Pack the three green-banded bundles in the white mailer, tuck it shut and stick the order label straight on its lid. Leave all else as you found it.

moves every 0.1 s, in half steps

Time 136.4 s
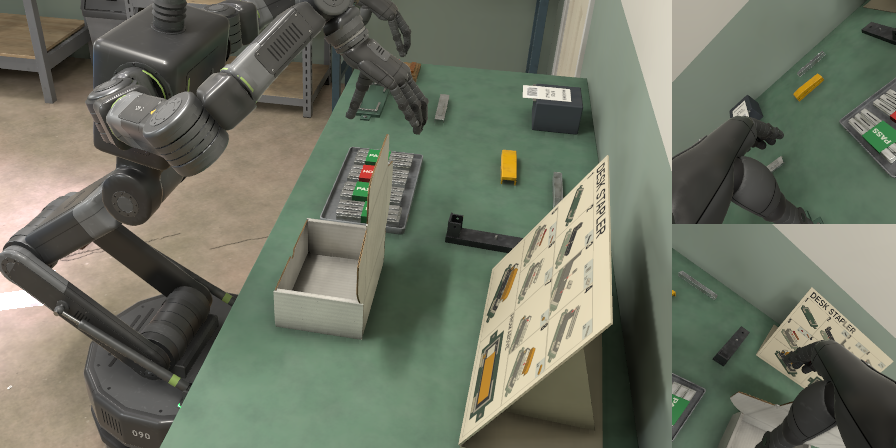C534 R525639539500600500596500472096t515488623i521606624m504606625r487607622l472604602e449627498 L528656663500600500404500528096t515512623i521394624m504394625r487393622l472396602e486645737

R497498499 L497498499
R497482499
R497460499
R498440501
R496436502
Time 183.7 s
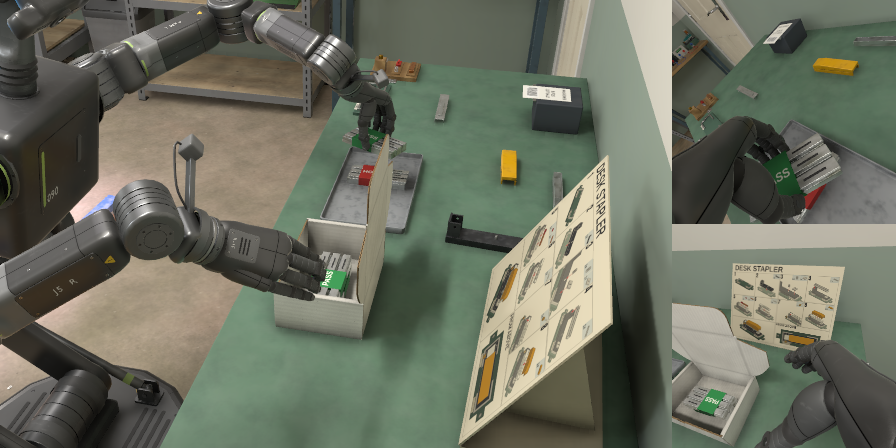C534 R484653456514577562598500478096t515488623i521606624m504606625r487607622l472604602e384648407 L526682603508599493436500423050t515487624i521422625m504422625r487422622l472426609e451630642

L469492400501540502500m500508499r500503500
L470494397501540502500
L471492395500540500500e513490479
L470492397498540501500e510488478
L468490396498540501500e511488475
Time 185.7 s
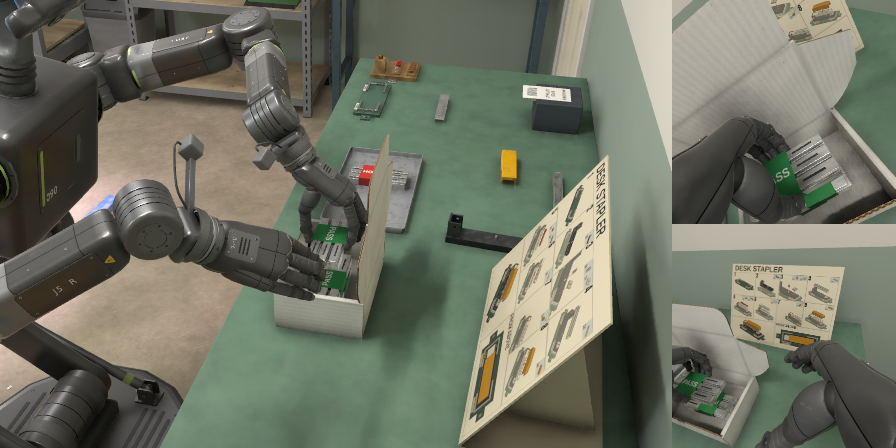C534 R484653456514577562598500478096t515488623i521606624m504606625r487607622l472604602e384648407 L502681510498600490402500522050t515487624i521422625m504421626r487421622l472426609e465628597

L501540497
L501574497
L502580499e508534503
L504552498t501480497i500510498m500507498e504520505
L501526497t500493500i500504500m500502500r500501500e502508504
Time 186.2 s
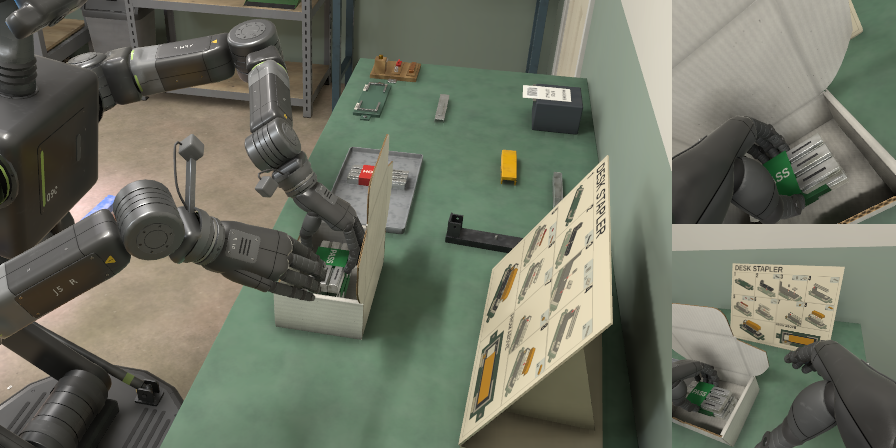C534 R484653456514577562598500478096t515488623i521606624m504606625r487607622l472604602e384648407 L502694510498599490402500521051t515487624i521422625m504421626r487421622l472426609e467634596

Lt500501500i500499500m500499500r500499500l500499500
Lt500501500m500498500r500498500l500498500
Lt500501500i500498500m500498500r500497500l500497500
Lt500502500i500498500m500498500r500497500l500497500
Lt500504500i500495500m500496500r500495500l500494500
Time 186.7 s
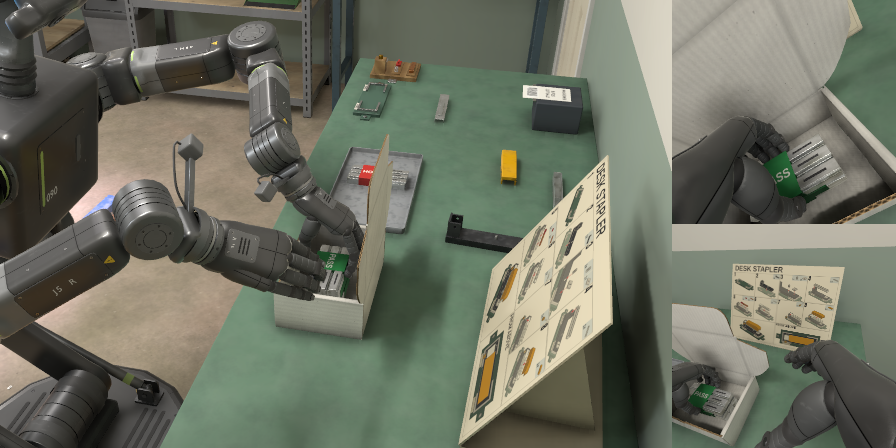C534 R484653456514577562598500478096t515488623i521606624m504606625r487607622l472604602e384648407 L502695509498599490402500522057t515490625i521419625m504419626r487418622l472422609e467634596

Lt500502500i500496500l501492500
Li500498500r500498500l501494500
Lt500499500
Ll499498500
Ll499498500
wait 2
R516482537493500499500t500505501i500495501m500494500r500494500l500496502 L499460507494500501500
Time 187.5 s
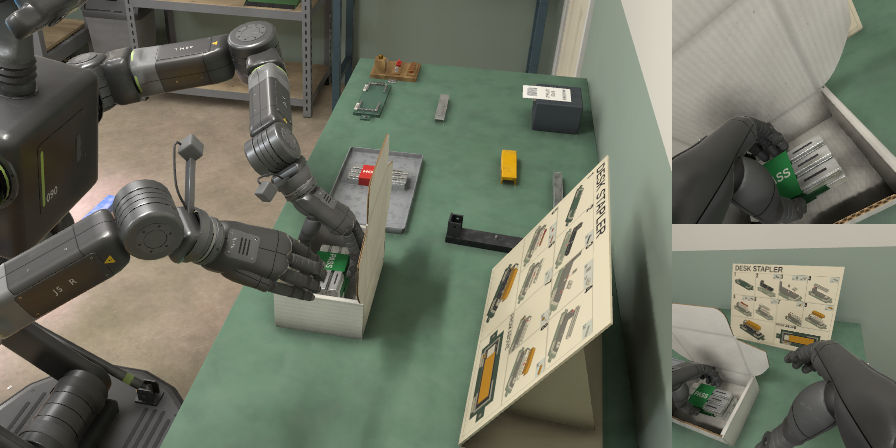C534 R484653456514577562598500478096t515488623i521606624m504606625r487607622l472604602e384648407 L502695509498599490402500521061t515491625i521416626m504416626r487415622l472413609e467634596

R529462575488502497500t500511501i500489501m500489500r500489500l500492504 L498420521488500503500t500498500i500502500m500503500r500503500l500504500
R536450602483502496500t500511501i500488501m500488500r500488500l500492504 L503400547482500504500t500492500i500508500m500509500r500508500l500510500e483464582
R536452598483502496500t500512500i500488500m500488500r500488500 L510418568478500505500t500489500i500512500m500512500r500512500l500513500e478474599
R537452595483500496500t500512500i500489500m500488500r500488500l501494503 L517432584478500505500t500489500i500512500m500513500r500512500l500513500
R537452593485500496500t500512500i500489500m500488500r500488500l501490503 L521448593479500507500t500489500i500512500m500511500r500512500l500506500
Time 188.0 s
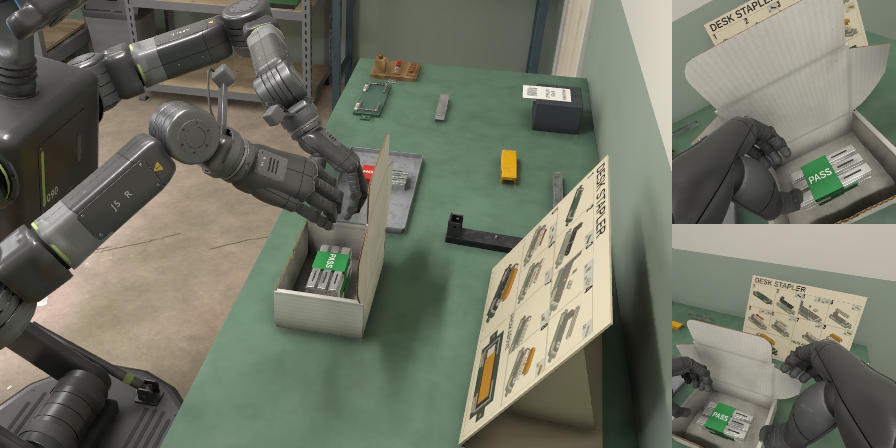C534 R493641480517585550597494478065t515506624i521586626m504587625r488587622l472594608e403639416 L504673525495596473402500521036t515480625i521428626m504429626r487428622l473428609e462628616

R537454595484502494500t500513500i500489500m500488500r500488500l500486502e577444565 L524454599478500505500t500490500i500506500m500506500r500506500l500505500
R541454593482502495500t500511500i500489500m500488500r500488500l500486501e572438573 L525456602478502505500t500496500i500505500m500504500r500504500l500503500
R559460579482502495500t500510500i500488500m500488500r500488500l500489500e571444582 L528454603478500505500i500501500
R580472557481502495500t500509500i500488500m500488500r500489500l500489500e567454588 L533456595476500506500t501496499i500504499m500502499
R599492522481502495500t500509500i500494500m500495500r500495500l500496500e561472585 L557464571473500508500t500498500i500501500m500500499
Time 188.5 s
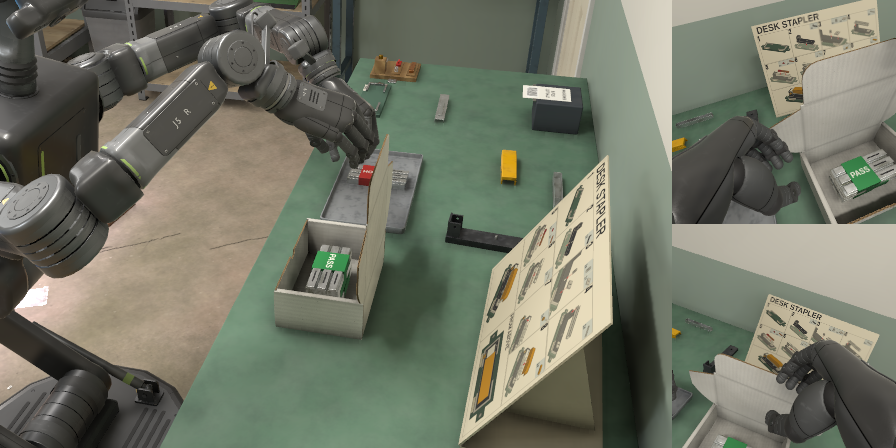C534 R505632499521590537597487478034t515521624i521570626m504570625r488571622l472575609e421627434 L509662548491589456402500521024t515474625i521435625m504435626r487434622l473432609e452634641

R601500497482502495500t500499500m500499500r500496500l500495500e547482573 L581466541470500507500t500498500
R570508485t500507498i500494498m500497499l500497500 L598482499470500507500i500499500m500499500
R528504490497500497500t500501500i500498500m500498500l500498500 L592494466476500506500
Rt500505499i500497499l500498500 L560500463486500504500
R499502492t501511498i500495499m500498499
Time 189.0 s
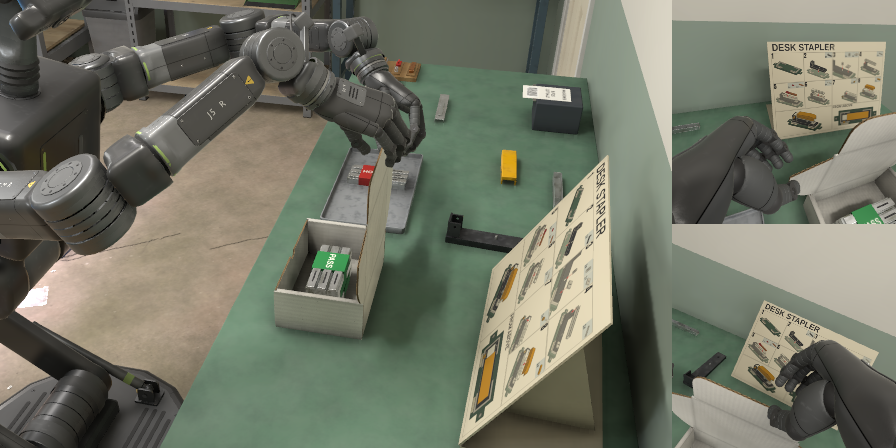C534 R519632499523593530596483479024t515527624i521565625m504567625r488567622l472570609e427625443 L529657548485577438402499522022t515472625i521435625m504434625r487434622l473432609e457639635

Rt500499500i500501500m500499500
Rt500504499i500499500m500498499
Rt499495501i500504501m500501500
Rt500497501m500501500 L503502497500500500500
R503506497i500503501
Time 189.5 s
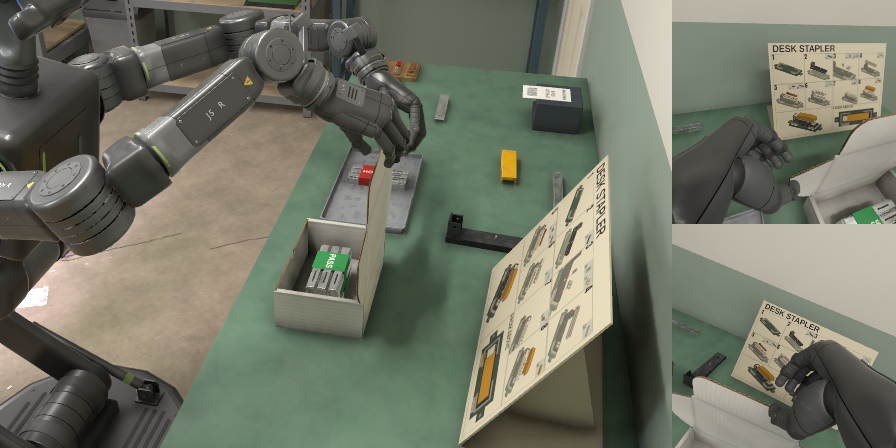C534 R519632498524593530596482479021t515529624i521565625m504566625r488567622l472569609e427625443 L530657548486577438402500522022t515472625i521435625m504434625r487434622l473432609e457639635

R505530498t500498501
R507562497t500502500i500498500m500498500r500497500l500497500
R507586497t500505500i500494500m500496501r500495500l500495500
R503590497501500497500r500495500l500494500
R498568496497500488500t500504500i500495500m500496500r500495500l500495500e492532477
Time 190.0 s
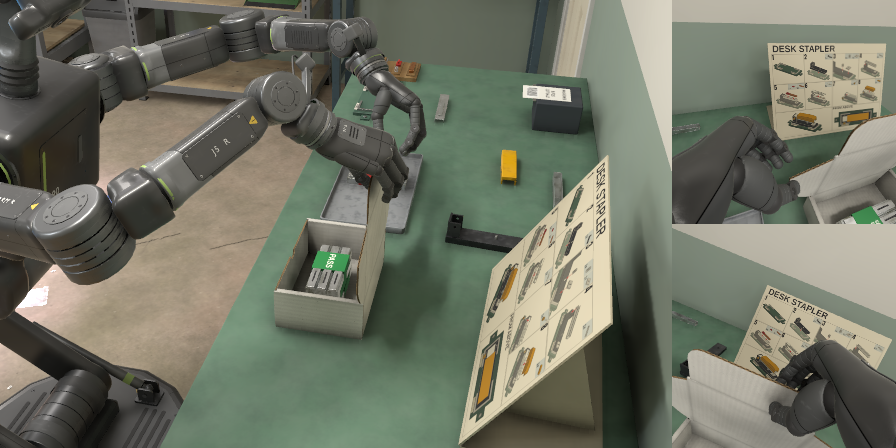C534 R520648498525592530596481479015t515532624i521561626m504562626r488562622l472563609e427633440 L530657548486577437402500522022t515472625i521435625m504434625r487434622l473432609e457639635

R495542498494500476500t500504500i500497500m500495500e487524475
R491516500494500467500t500501500m500499500e485518476
R489510500493500464500t500506498i500495498m500498499e485524476
R485504500491500460500t501512496i500493497m500496498e486526478
R483506501491500460500t500500501i500501500m500499500e487530480
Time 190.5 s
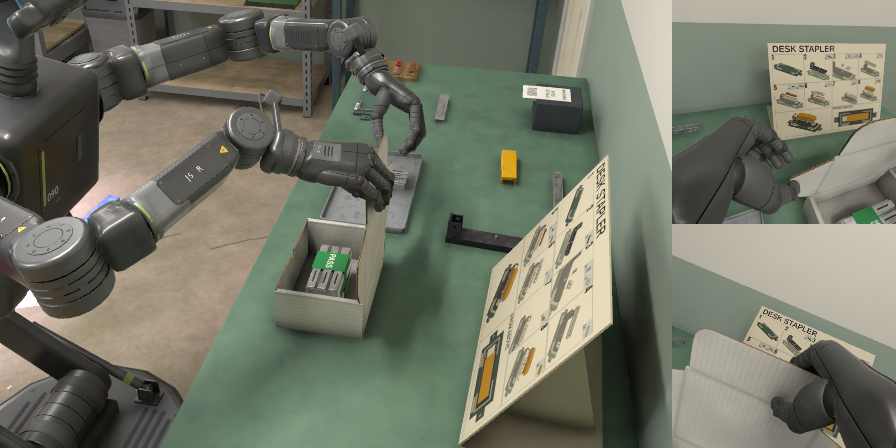C534 R518652499552582523585452481003t516538623i521555624m504557624r488559622l472561609e422640432 L530657548486577437402500522022t515472625i521435625m504434625r487434622l473432609e457639635

R481506502491498460500t500499501i500501501r500495500l500495500e487534481
R481506502491498460500t500504499i500498500m500501500e493540488
R484510503491500460500t501510496i500494498m500498499e493548490
R486510502493500459500t500507497i500496498m500499499e495552493
R483510501493500459500t500506498i499497499m500498500r500498500l501498500e494554496
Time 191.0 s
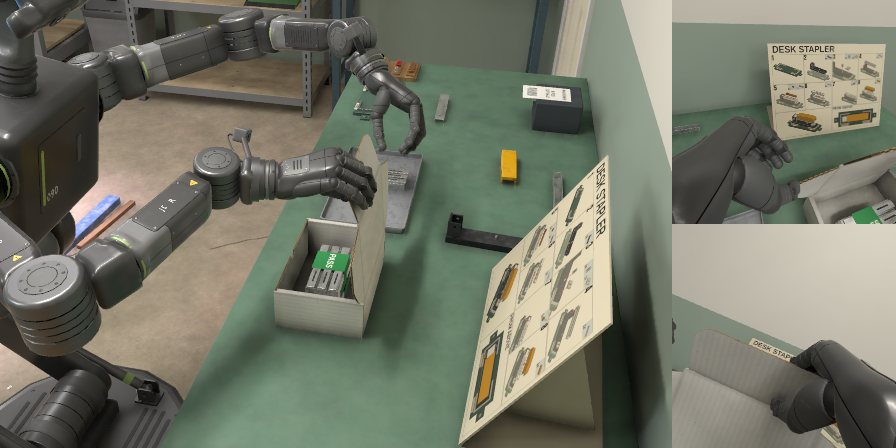C534 R513652500577561519564424486005t516536623i521555624m504557624r488554622l472556609e418650427 L529657548486577437402500522022t515472625i521435625m504434625r487434622l473432609e457639635

R483512501490500458500t500507498m500499500e496558500
R485512500490502458500t500510498i500496500e497558503
R487514499492502458500e496560506
R489514500492500458500t500508498i500496499e497558508
R489514500490500458500t500505498i500498499e497556512
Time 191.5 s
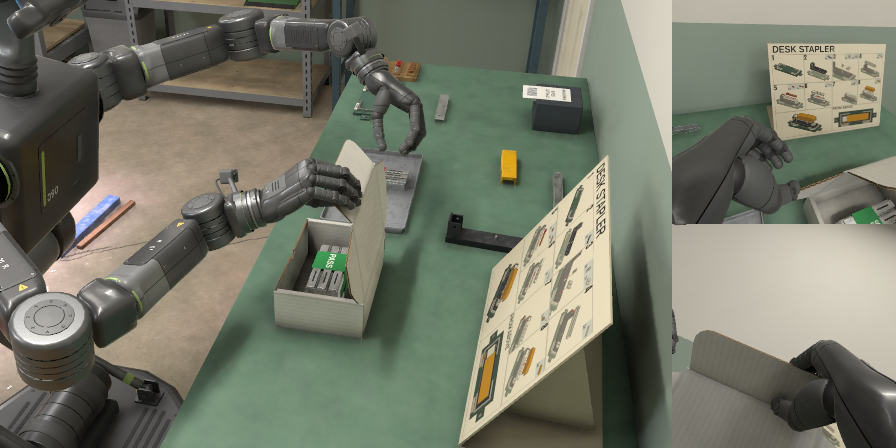C534 R509653501594532515533406493003t515537624i521555625m504556624r488553622l473555609e416664426 L530657548486577437402500522022t515472625i521435625m504434625r487434622l473432609e457639635

R497514497490502458500t501503499i499500500m500501501e500550515
R509512496492502458500t500501499e508542523
R527510492494500461500t500501500i500500501
R541510489494500466500t500501500m500501500
R533508490495500478500t500501500
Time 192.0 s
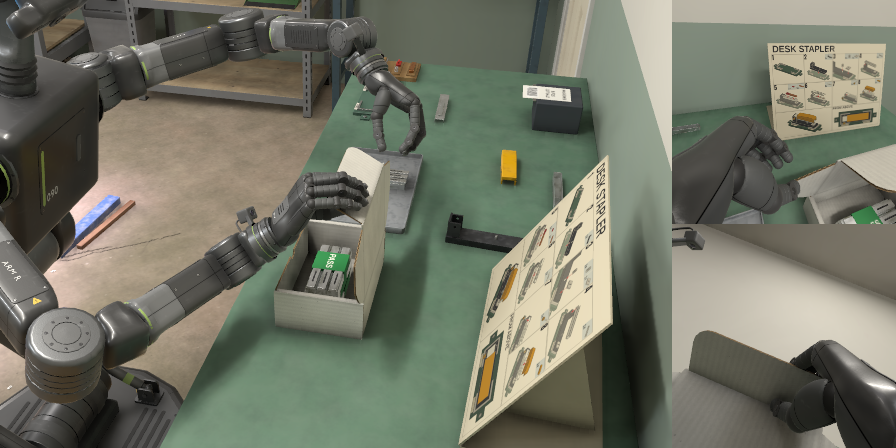C534 R514654500599502514502400499007t515535624i521558626m504557625r488553622l473555609e416674430 L529657548486577437402500522022t515472625i521435625m504434625r487434622l473432609e457639635

Rt500501500i500498499
Rt500499500
R505504496499502498500i500499499
hold
hold
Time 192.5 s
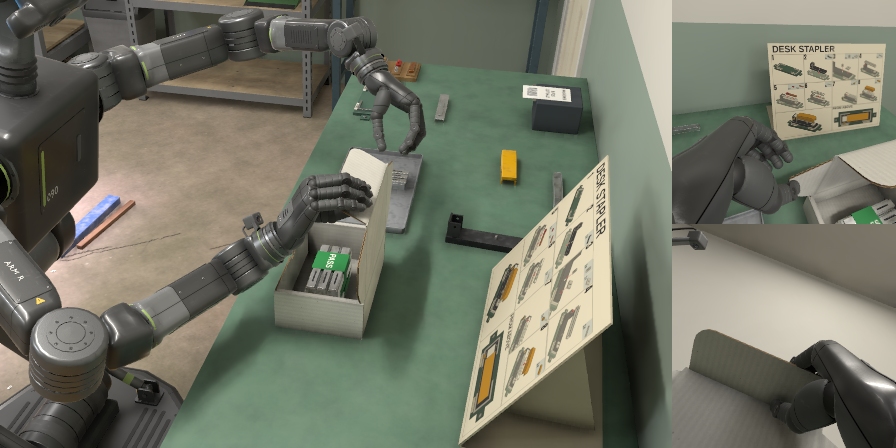C534 R514654500599500514500400500008t515534624i521558625m504558625r488553622l473555609e417675431 L529657548486577437402500522022t515472625i521435625m504434625r487434622l473432609e457639635

R493484494505498515500
R480466494509494531500i500499500
R469452494511492539500t500499500i500501500m500501500r500501500l500501500
R468450492510492537500t500503499e486436469
R469456490510492537500t500503499i500502500m500502500r500502500l500502500e488428473
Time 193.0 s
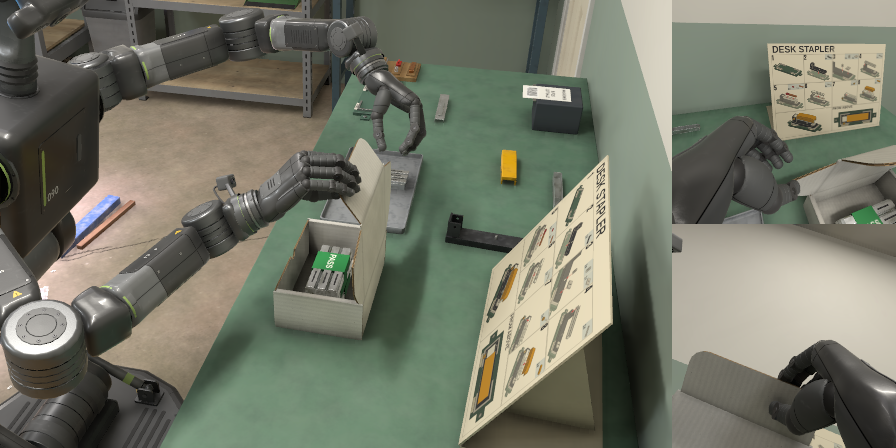C534 R508646499595525520527404494011t515532624i521559625m504559625r488553622l473556609e413666425 L529657548486577437402500522022t515472625i521435625m504434625r487434622l473432609e457639635

R473468483511492539500t500499500i500502500m500503500r500503500l500503500e484430474
R476482471513494540500t500496500i500506500m500506500r500508500l499508500e475438472
R480494454515494539500t500496500r500511500l500510500e462446469
R483504442517494538500l500509500e452452466
R483512436517494538500
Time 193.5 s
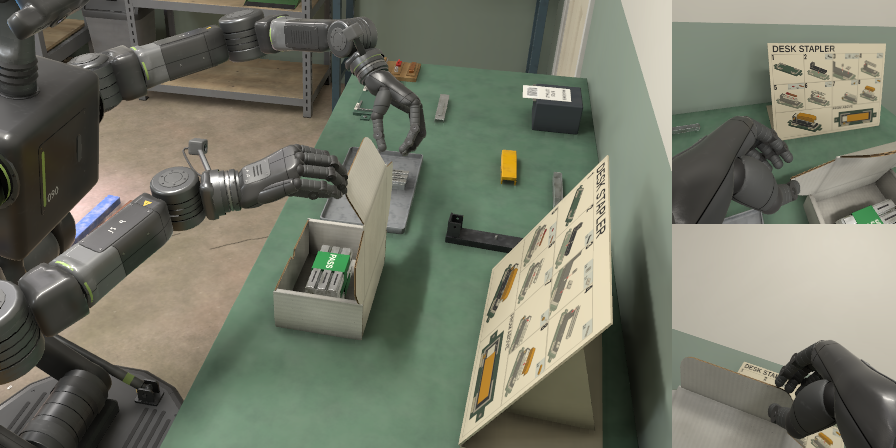C534 R502643491582550529555418486021t515529624i521565625m504565625r488564622l473566610e404651416 L530657548486577437402500522022t515472625i521435625m504434625r487434622l473432609e457639635

R484514435517494538500
R485516432517496538500
R489516435517496538500
R492516436517494538500
R498516442517494538500
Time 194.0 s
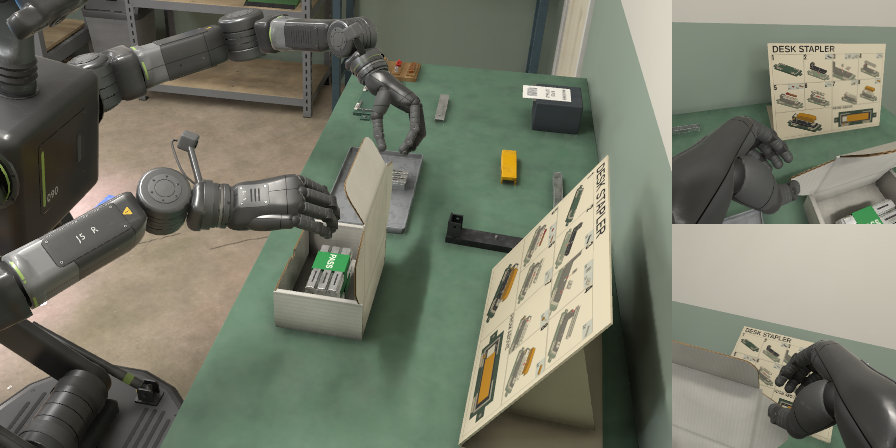C534 R497648476561568541579442479021t515529624i521565625m504565625r488566622l473568609e390643409 L529657548486577437402500522022t515472625i521435625m504434625r487434622l473432609e457639635

R507518447517494538500e484462498
R519520459517494538500
R530522465517496538500
R542526475517496538500
R552526479517494538500
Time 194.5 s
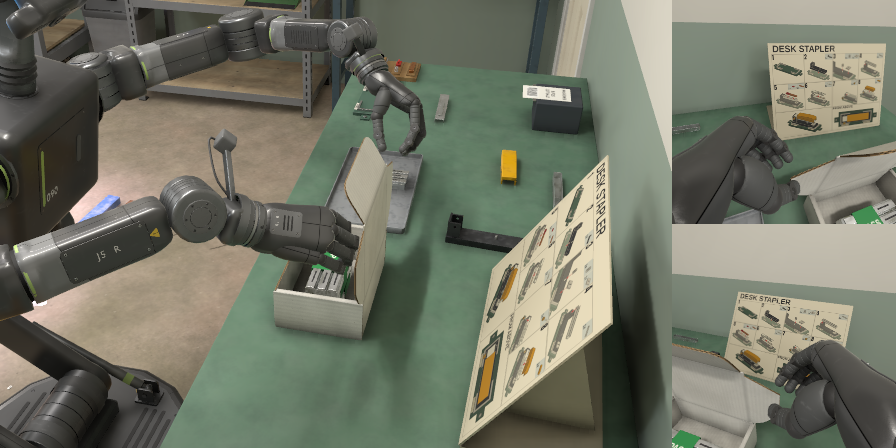C534 R502653466534577554594475476021t515529624i521565625m504565625r488566622l473568609e392637411 L530657548486577437402500522022t515472625i521435625m504434625r487434622l473432609e457639635

R560526487517494538500
R560526491515494535500
R541518495510496522500
hold
R502500495500502500500
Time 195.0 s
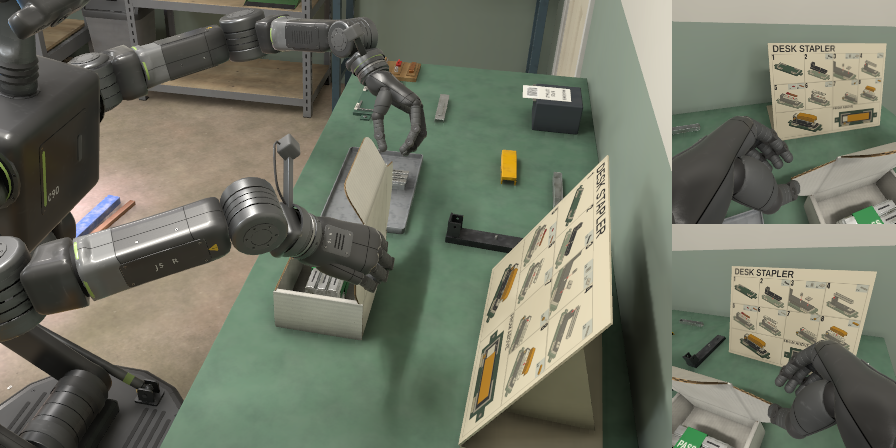C534 R512657465513577563598500480021t515529624i521565625m504565625r488566622l473568609e407638419 L530657548486577437402500522022t515472625i521435625m504434625r487434622l473432609e457639635

hold
hold
R505518511t500502500r500497500l500497500 L500518485t500499499r500503500l500503500
R504534524t500506499i500497500m500499500 L498534470t500494499i500502500m500501500
R505544531501502502500t500502500i500498500m500498500 L496542462500502500500t500498500i500501500l500502500
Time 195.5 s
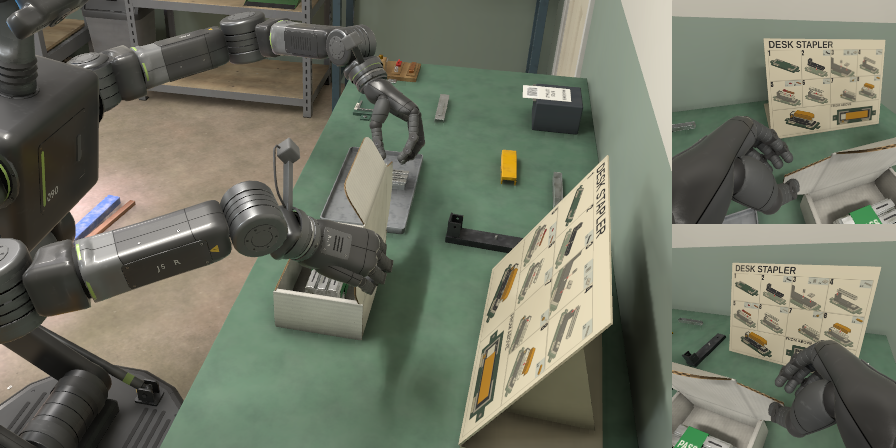C534 R512661468514577563598500479017t515532624i521564625m504565625r488563622l472565610e407638419 L529661544486577438402500522018t515469624i521436625m504435625r487436622l473434609e457640634

R506542528t500503500m500499500e507498506 L496540462t500498500l500501500e504508494
R506540528500502500500t500508498i500496499m500498499 L495540463t501493498i500504499m500502500
R505536526t500501500i500499500m500499500 L494536467t500501500i499500500m500499500
R503526516t500497500 L497526477t500495499i500503500m500501500
Lt499504502i500499501m500501501
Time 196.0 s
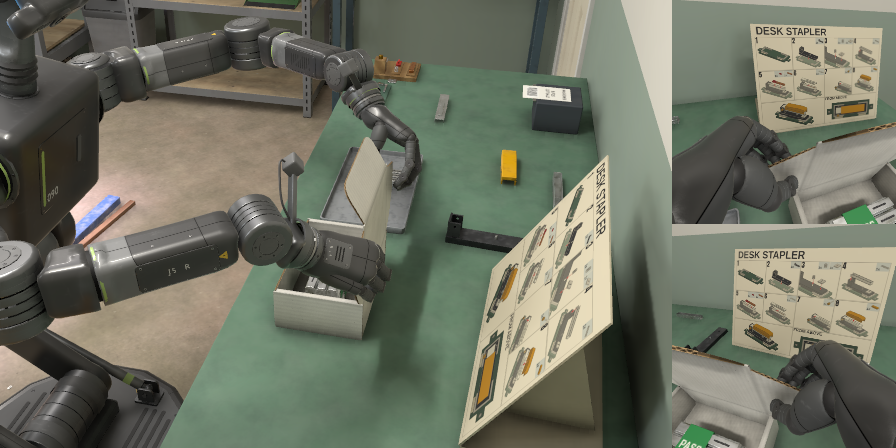C534 R513669475514577562597500477013t515534623i521562625m504563625r488563622l472565609e409639420 L528669538486577438403500523015t515466623i521438625m504435625r487437622l473435609e459642631

Rt500497501 Lt500499500i500501500m500501500
Rt500501501i500498500m500498500r500497500l500496500 Lt500502501i500501500m500501500r500503500l500502500
Rt500503500i500496500m500496500r500495500l500494500 Lt500496500i500505500m500505500r500506500l500505500
Rt500505500i500495500m500495500r500495500l500494500 Lr500506500
Rt500505500i500495500m500495500r500494500l500494500 Lt500496500i500505500m500505500r500506500l500505500
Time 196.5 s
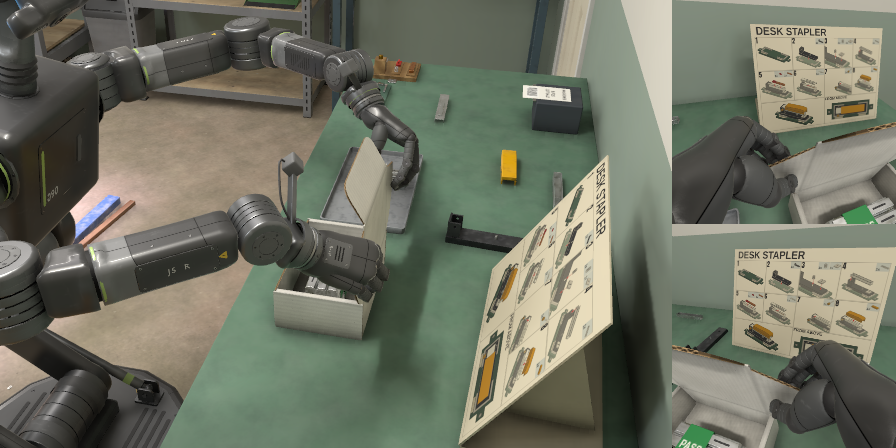C534 R513669475515577562597500477010t515534624i521559625m504559625r488558622l472560610e409639420 L528669537486577437403500523008t515464624i521442625m504440626r487442622l473439609e459642631

Ri500495500m500495500r500494500l500494500 Lt500496500i500505500m500506500r500506500l500505500
Rt500504500i500495500m500495500r500494500l500495500 Lt500496500i500505500m500505500r500506500l500505500
Rt500505500i500495500m500495500 Lt500496500i500505500m500505500l500505500
Ri500498500m500496500r500499499 Lt500497499i500502499m500501499l500505500
Rt500506497i499497498m500500499r500498499l500497500 Lt501490497i499504498m500501499r501503499l500504500
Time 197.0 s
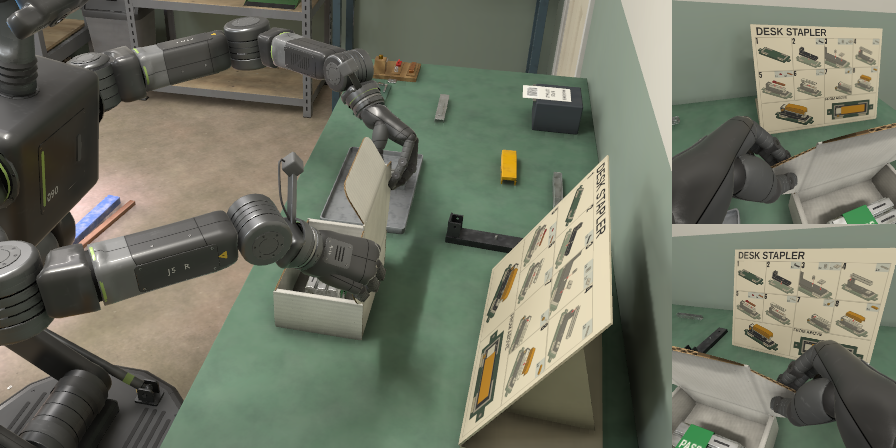C534 R513669474515577562597500477000t515538625i521553626m504553626r487553622l472553610e409639420 L528669538486577437403500523001t515462625i521447626m504446625r487448623l473447609e459642631

Rt501512495i499494497m500499498 Lt502484494i499507497m500502498r501504498
R502502499501504502500t502517493i499491496m500497498 L501502497501498502500t502483493i499508497m501503498
R497502499502516504500m500496498r501497499 L497502499502486504500t502483493i500509496m501505498l500502500
R493502499502528505500t501515494i499490496 L493502499501474506500i500510496
R491502500502534505500 L491500500501466506500t501484494
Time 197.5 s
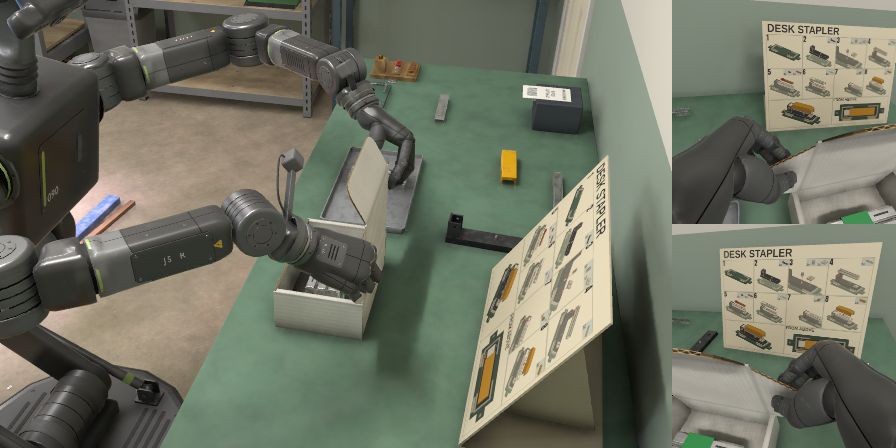C534 R512669475521577561594503465000t515540624i521553625m504553625r488553622l472550610e408637419 L527669538491577436401498511000t516460624i522447625m505447625r487448622l473450609e459640632

R492502501502536505500 L490500498501464506500
R492502501503538507500i500491497 L490500498501462506500i499509497
R490502502505538507500e505472511 L489502496499462507500e497480499
R491502504505538507500e507474512 L489502496499462507500e498482496
R491502504507536506500e511478515 L487502495497464508500t502482493i498507497m500504498e499480494
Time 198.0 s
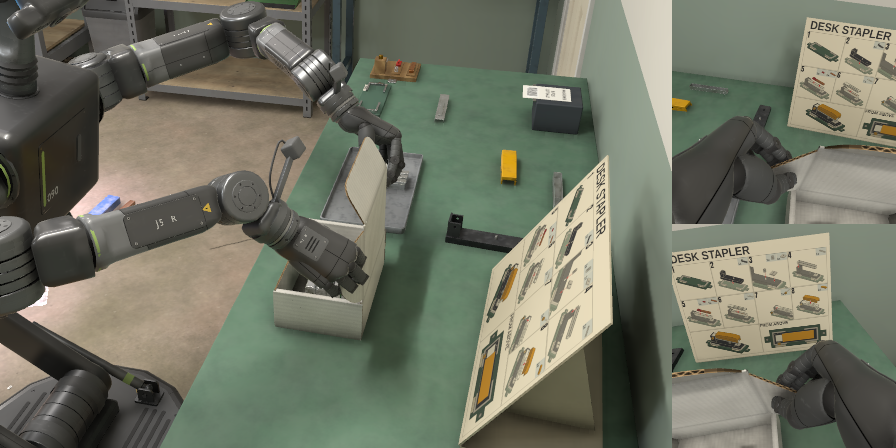C534 R510669476536576554577508437000t515539624i521552625m504553625r488554622l472550610e407631420 L525669538508576436403493478000t515461624i522449625m505447625r487446623l473450609e458635631

R492502506507536506500 L489502494497464508500e502488490
R492502508506536504500t502517494i499494497r500495498 L488502492497464508500e504488485
R491502508506538504500 L488502492497462508500
R491502508506538504500 L488502492496462506500
R493502510506538504500 L489502490496462506500
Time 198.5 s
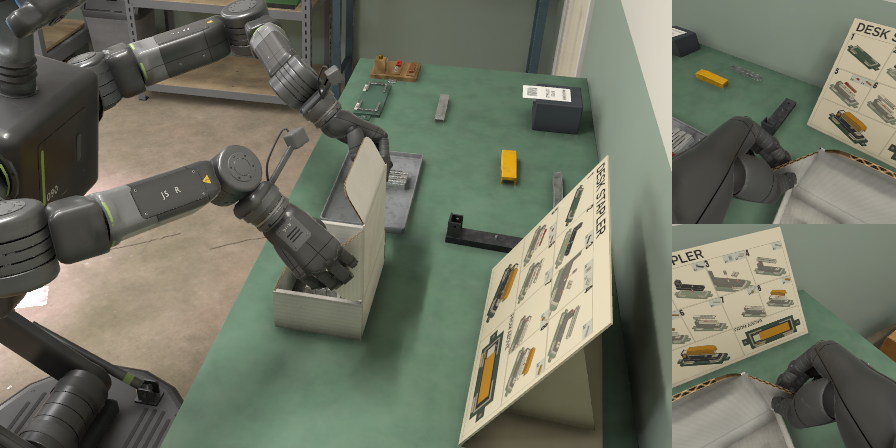C534 R508669478549575543553513416000t515539624i521552625m504553625r487554622l472550610e411627425 L522669537525575439415487449000t515461624i520448625m504447625r487446623l473450609e460632626

R495502509505538502500 L489502490496462506500
R496502511505538502500 L491502489497464503500
R496502511503534501500 L491500489499466503500
R499502507503522501500 L494500492500478500500e504488479
L498500495500490500500
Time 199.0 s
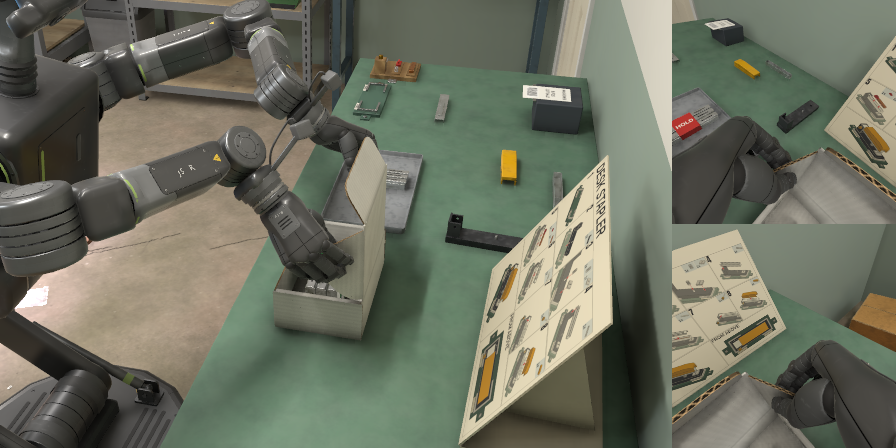C534 R507669480558575531530516406000t515539624i521552625m504553625r487554622l472550610e417625431 L520669535539575446431485429000t515461624i520448625m504447625r487447623l473450609e462629617

hold
hold
R505502491500486500500t502513495i500495498m501497499r501496498 L506502499501516502500t502487495i500505498m500503499r501504498
R507502486497470499500t501504499i500498500m500499500r500499499e479504477 L512502503502532499500t501495499i500502500m500501500r500501499
R508502483497460499500t500499500i500501500m500501500r500501500l500501500e471506469 L514500507502540499500t500501500i500499500m500499500r500499500l500499500
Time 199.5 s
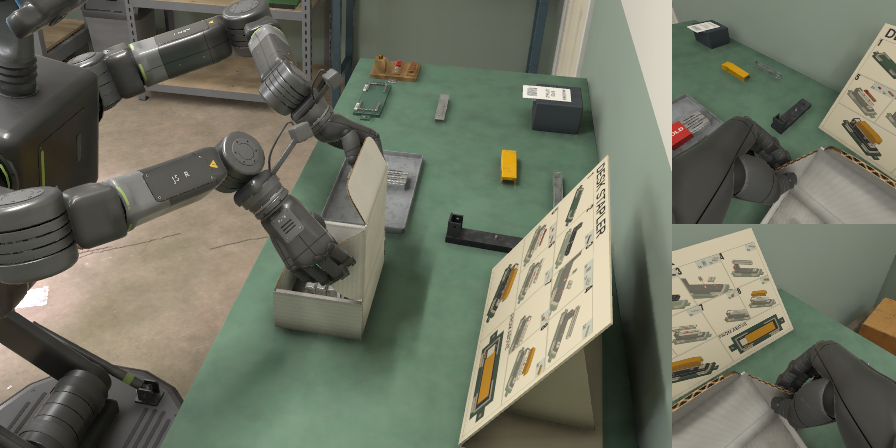C534 R507669479554575537542514410000t515538624i521552625m504554625r487554622l472550610e415625429 L521669536531575442422486439000t515462625i520447626m504447625r487447622l473450609e462630620

R505498482497460499500t500499500m499502500r500502500l500502500 L511496510501540497500t500501500m500498500r500498500l500498500
R495482474497460497500t500498500i500502500m500502500r500502500l500503500 L505482522503540497500t500502500i500498500m500498500r500498500l500497500
R481464467496460495500t500498500i500503500m500503500r500502500l500503500 L497464532502540495500t500502500i500497500m500497500r500498500l500497500e468500566
R476456465496460495500t500495500i500507500m500506500r500507500l500507500 L495456537501540493500t500505500i500493500m500495500r500493500l499493500e463496569
R483462466498460495500t500490500i500512500m500511500r501512499l500516500 L497462534500538491500t500510499i500487500m500489500r501488499l498485500
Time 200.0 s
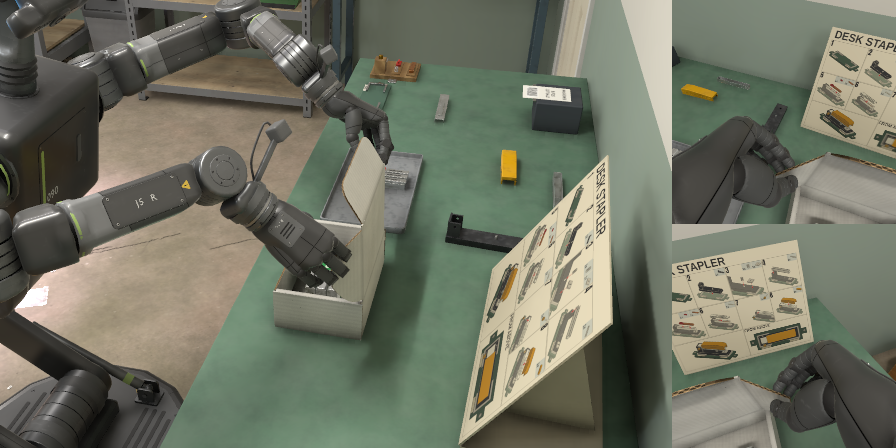C534 R504663474542576551569510428007t515534625i521556625m504558625r487558622l472555610e403627419 L520663542514575436406490467007t515465625i520444625m504442625r487442623l473446609e456631634

R499476468499462492500t500486500i500515500m500515500r501515499l500518500 L511476526499538492500t500514500i500484500m500485500r501485499l500480500
R512488473500462489500t500485499i500517500m500516500r501516500l500520500 L522486516496538491500t500516500i500483500m500485500r500484499l501484501
R523498477501462487500 L532496508493538490500m500489500r500490500l501488500
R528502479502462486500t500494500i500507500l501507499 L534502503493538488500i501494500m500494500r500494500l500492500
R532504477502462486500 L537502499492538486500
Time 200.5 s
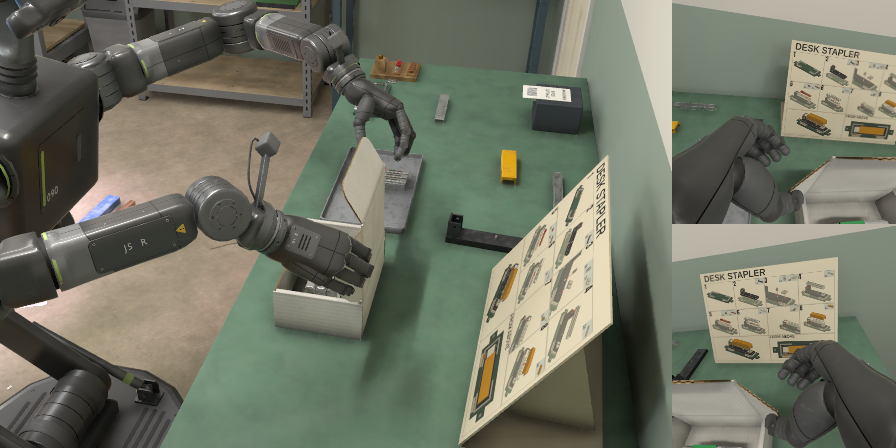C534 R506659468530572563589503455044t514517624i521576625m503577625r488578622l472579610e399634415 L525659546498572431400497500045t515483625i521423625m504424625r488423622l473423610e453637640

R534504478504462483500 L537502499490538487500
R534504483504464483500 L536504497490536487500
R532506484504462483500 L535506495490538487500
R528508490502462484500 L529508492492538486500
R526510495502462484500 L526510489492538486500
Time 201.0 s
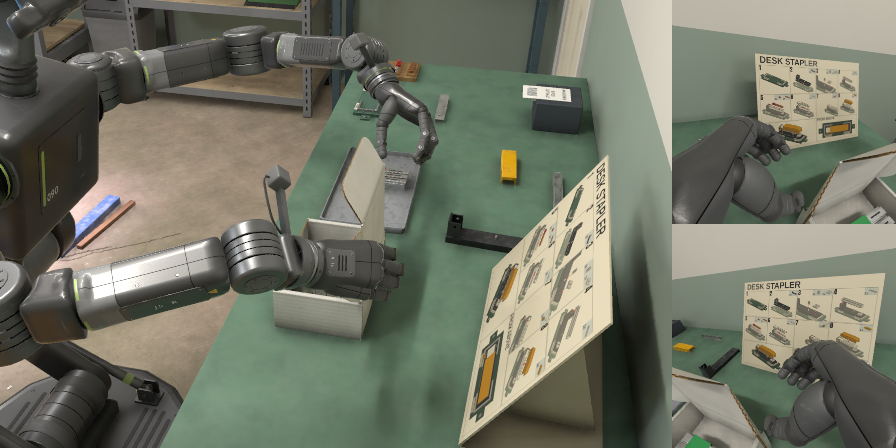C534 R514660465515567573599489490046t514516625i521577625m503577625r488578622l473579609e406645417 L533660546481567428407511535046t515484625i521423626m504423625r488422622l472420610e458647634

R523510503502464486500 L520510485492536486500
R520512506504464485500 L513512481490536487500
R516516512504462483500 L507514475491538489500
R514518518502462484500 L503516472491538489500
R514518522502464486500 L500516470492536486500
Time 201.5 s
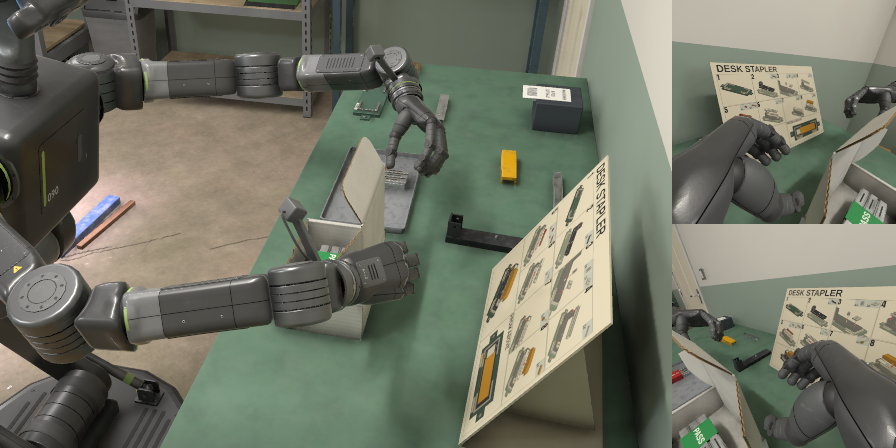C534 R518663468499564577595476521046t514516625i521577625m503577625r488578622l473579609e419654427 L535663541464563431425525561046t515484625i521423626m504423625r488422622l472420610e464655619

R512518523502466486500 L498518470492534486500
R506512515502478490500 L499512478494522492500
R504506505 L500506491
R501500497500498500500
hold
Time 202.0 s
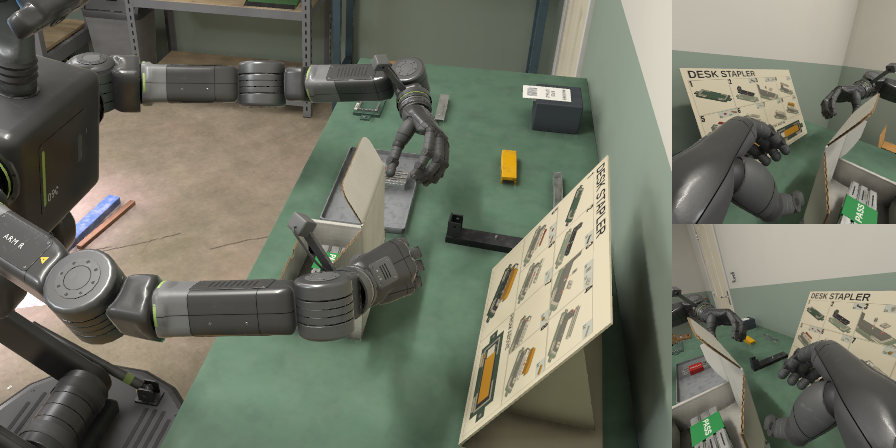C534 R518665471492563577589470533046t514516625i521577625m503577625r488578622l473579609e427655437 L534664538459563434435531569046t515484625i521423626m504423625r488422622l472420610e467655607

R503502497 L501502497
hold
hold
hold
R487502510e481502476 L482502495
R473502523 L463502490e486516563
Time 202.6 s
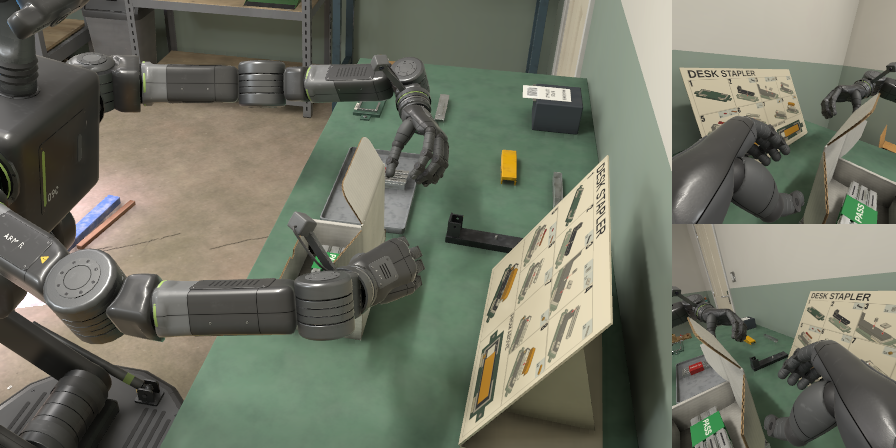C534 R518665472492563577589470533046t514516625i521577625m503577625r488578622l473579609e426655435 L533665538459563434435530569046t515484625i521423626m504423625r488422622l472420610e467656609

R467504530 L455502487
R472502530 L460500483
R480504533t501500500 L465502476
R487502536t502500500 L471504469
R495502537 L476502465t502499500
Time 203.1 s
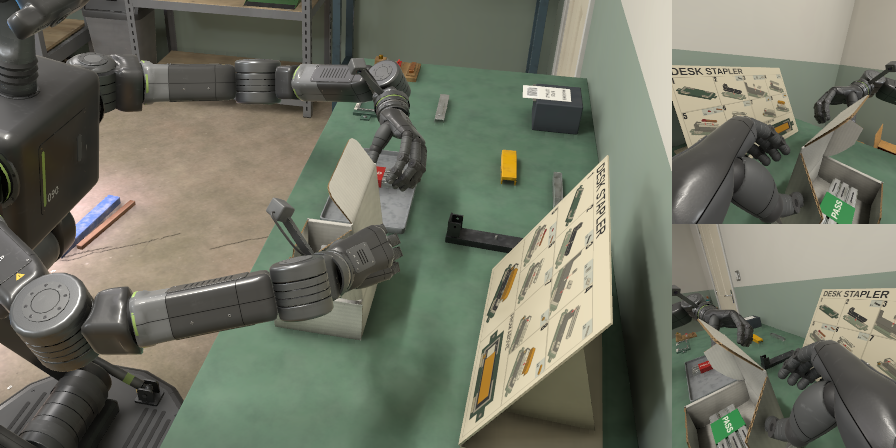C534 R511665480492563577589470533047t513515624i521577625m503577625r488578622l473579609e419658428 L524665534459563434435530569047t513485624i521423626m504423625r488422622l472420610e464659620

R496504535501498497500t503502500 L480504465499500498500t503498500
R485510526498500490500t504503500 L475508478498500490500
R472514517496500482500t505503500 L467514495496500482500t504497500
R464518507496500476500t504503500e460516468 L463516505495498478500
R466520506496500476500t504502500e461518471 L463520505494500476500
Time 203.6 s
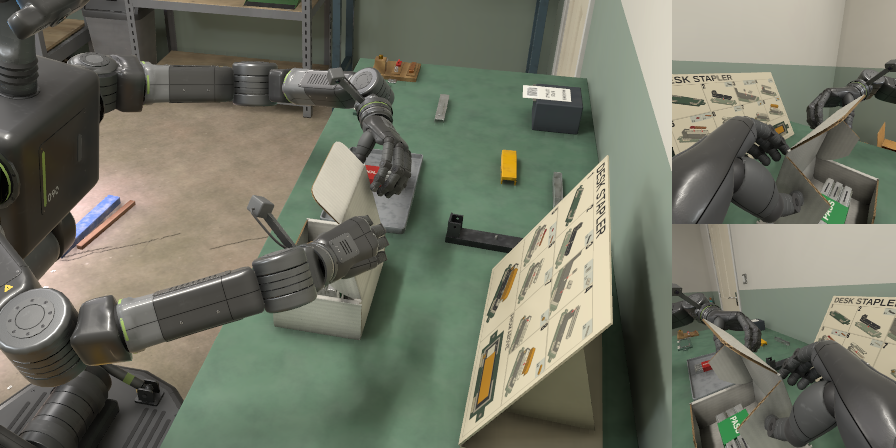C534 R507667486497565576586463535046t514516624i521577625m503577625r488578622l473579609e413661423 L517667530465565433438537569046t514484624i521423626m504423625r488422622l472420610e461663626

R467524506494500476500 L465524505494500476500t503499500
R470528507494500476500 L469528503494500476500
R472530506496500476500 L471530504494500476500
R474534505496500476500 L473532503494500476500
R476534504497500477500t501500500 L477534502496500476500t501501500e473528529
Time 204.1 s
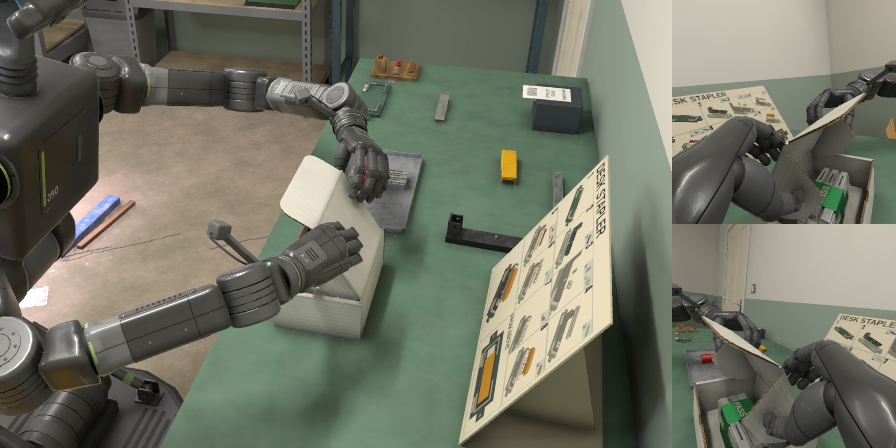C534 R498674488513568572575446537045t517517624i521577625m503577625r488578622l473579609e403668418 L508673532481568429448554566045t516482624i521422626m504423625r488422622l472420610e454671635

R479536503497500477500 L478536501496500476500e475528527
R482540504496500476500t500499500 L480538500494500476500
R486538502494500476500 L485538500495500478500
R492524501495500485500t499499500 L491524500496500486500t500501500
hold
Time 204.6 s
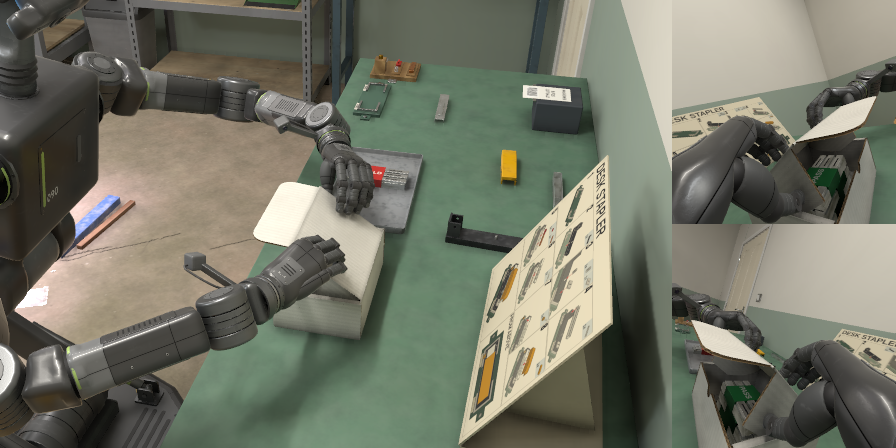C534 R494681489526567569564434540046t516516624i521577625m503577625r488578622l473579609e397676417 L504681533494567426460566564046t516483624i521422626m504423625r488422622l472420610e449678639

R501504497
L503502497500500500500
Lt500500501
Rt500500501
hold
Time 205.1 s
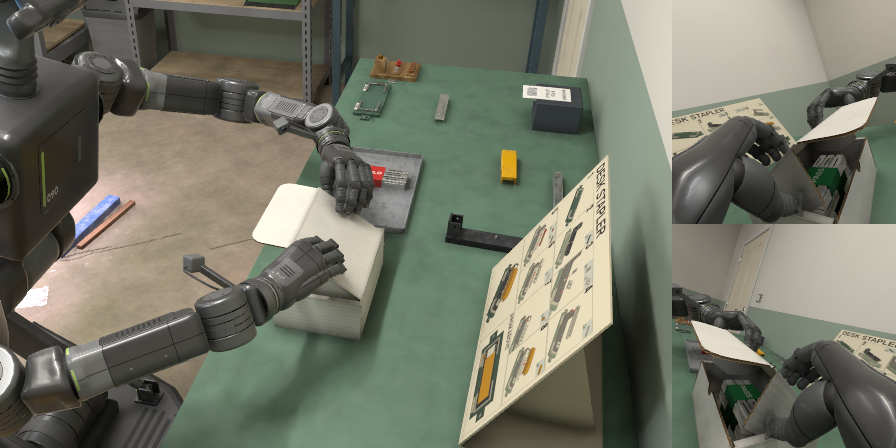C534 R494682489527567569564434540046t515516624i521578625m503577625r488578622l473579609e397677417 L504681533494567426460566563047t515485624i521422626m504423625r488422622l472420610e449678639

R502498490503504507500t500493500i500506500m501506500r500506500l500507500 Lt500499500
R503490477507510521500t500486500i500512500m501512500r500511500l500511500 L500502496
R506484464508516534500t500479499i500516500m500517500r500515500l500514498e496446482
R511480465510516537500i500514500m500514500r500514499l500510497e502440484 Lt500499500
R519478468510518537500t500493499l500507497
